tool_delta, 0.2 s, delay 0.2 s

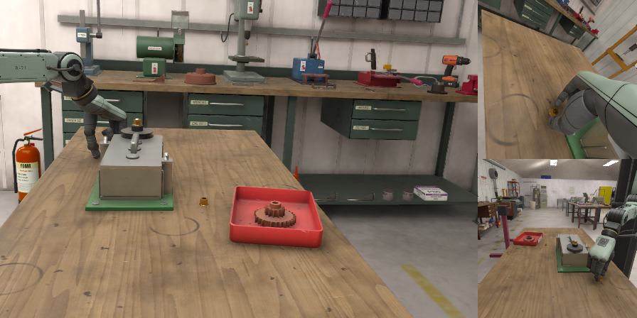R -346 344 1274, 0 100 0, 63 0 77, 16, tips 19 31 149, 20 81 150, 8 53 89, -13 48 80. Base. Camera 364, 1 26 96, 100 -6 0

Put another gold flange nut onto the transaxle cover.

R500500501500500500489t500507500i501491500m500500500r500500500 B500500500
